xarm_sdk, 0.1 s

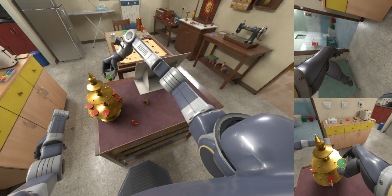R 609 22 1083, -46 33 -82, 58 82 1, 21, tips 15 22 124, 15 71 125, 6 45 63, -10 42 56, -22 42 51. L 432 469 761, -64 1 -77, -1 -100 0, 96, tips 15 12 123, 21 -106 124, 4 -106 125, -13 -107 122, -28 -104 102. Base. Head -20 50. Camera 108 -25 1437, 60 -22 -77, -34 -94 0
right.set_servo_cartesian([609.4, 22.3, 1083.4, 179.4, -34.8, 145.1])
right.set_gripper_position(182)
right.move_thumb(14.9, 22.4, 124.3)
right.move_index(15.0, 71.4, 125.3)
right.move_middle(6.3, 44.6, 63.1)
right.move_ring(-9.8, 42.1, 55.9)
right.move_little(-21.8, 41.8, 50.9)
left.set_servo_cartesian([431.5, 468.6, 760.9, -179.7, 40.0, -0.3])
left.set_gripper_position(850)
left.move_thumb(15.1, 12.0, 123.1)
left.move_index(21.1, -105.7, 124.2)
left.move_middle(4.0, -106.2, 125.3)
left.move_ring(-12.5, -106.9, 121.5)
left.move_little(-28.1, -104.4, 102.2)
base.move(0.0, 0.0, 0.0)
head.move(-20.0, 50.0)

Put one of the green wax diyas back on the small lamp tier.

right.set_servo_cartesian([595.0, 47.5, 1079.5, 179.7, -34.8, 146.5])
right.set_gripper_position(47)
right.move_thumb(15.8, 35.2, 122.0)
right.move_index(16.9, 58.7, 122.9)
right.move_middle(6.3, 44.1, 63.7)
right.move_ring(-10.4, 41.6, 56.5)
right.move_little(-21.4, 41.8, 50.7)
left.set_servo_cartesian([431.3, 468.4, 761.1, -179.7, 40.0, -0.3])
head.move(-19.9, 50.0)
